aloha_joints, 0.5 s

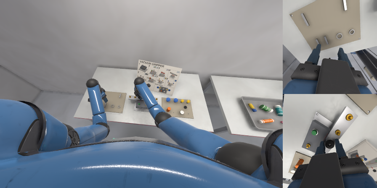R joints -32 29 66 0 -95 -100, 526 67 115, 0 0 -100, 74 68 0, 36. L joints 24 10 99 0 -109 -54, 458 383 143, 0 0 -100, -50 -87 0, 59. Torso joints 834. Base. Head 6 59. Camera 98 7 894, 51 5 -86, 10 -99 0
[0.417, 0.176, 1.727, -0.002, -1.901, -0.939, 0.63, -0.564, 0.509, 1.145, 0.001, -1.657, -1.751, 0.38, 0.834, 0.000, 0.000, 0.000, 0.103, 1.033]

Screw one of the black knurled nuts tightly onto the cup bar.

[0.417, 0.176, 1.727, -0.002, -1.901, -0.939, 0.63, -0.567, 0.508, 1.150, -0.003, -1.662, -2.777, 0.38, 0.834, 0.000, 0.000, 0.000, 0.102, 1.033]
